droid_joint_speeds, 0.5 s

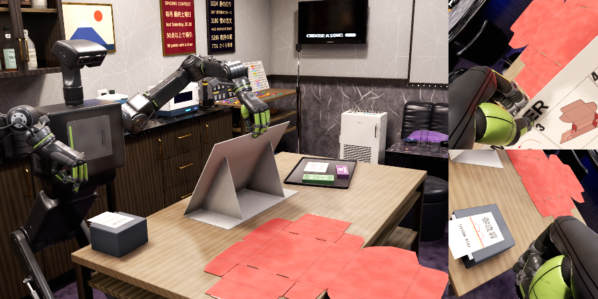R joints 94 76 -70 126 101 -72 7, 381 -232 196, -1 0 -100, 71 71 -1, 0, tips 21 44 81, 17 48 125, 6 43 74, -10 40 66, -23 39 60. L joints -25 127 31 94 112 -52 16, 522 349 260, 0 1 -100, -99 15 0, 0, tips 16 -44 123, 21 -60 125, 4 -56 126, -13 -56 121, -27 -55 110. Torso joints 345. Base. Camera 1473 -825 592, -66 71 -25, 74 67 -3

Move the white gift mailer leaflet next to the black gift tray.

[0.00, 0.00, 0.00, 0.00, 0.00, 0.00, 0.00, 1.00, 0.000, 0.000, 0.000, 0.000, 0.000, 0.000, 0.000, 0.000, 0.000, 0.000, 0.000, 0.000, 0.000, 0.000, 0.000, 0.11, -0.05, -0.04, 0.10, -0.06, -0.01, 0.06, 1.00, 0.000, -0.007, -0.004, 0.000, 0.004, -0.001, 0.000, 0.004, -0.002, 0.000, 0.000, 0.000, 0.000, 0.000, 0.000, 0.000, 0.000, 0.000, 0.000]
